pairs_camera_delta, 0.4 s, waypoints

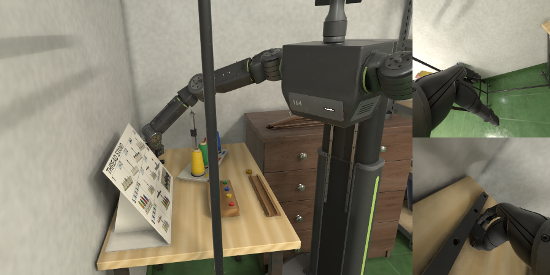R -245 113 1426, 6 93 35, -8 -35 93, 33, tips 13 16 104, 20 62 105, 5 61 105, -8 34 55, -18 33 50. L 367 31 447, 6 93 35, 82 -25 51, 81, tips 13 10 103, 18 -89 104, 3 -89 105, -11 -90 102, -24 -88 86. Base. Camera 605, -6 -93 -35

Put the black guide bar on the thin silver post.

R: position x=+0 y=+1 z=+0 rotation rx=+0.1 ry=+0.0 rz=+0.0 grip=-22 thumb thumb_x=+0 thumb_y=+5 thumb_z=+0 index index_x=+0 index_y=-6 index_z=+0 middle middle_x=+0 middle_y=-3 middle_z=+0 ring ring_x=+0 ring_y=+1 ring_z=+0 little little_x=+0 little_y=+0 little_z=-1 | L: position x=+0 y=+0 z=+0 | base forward=+0 left=+0 turn_left=+0.0
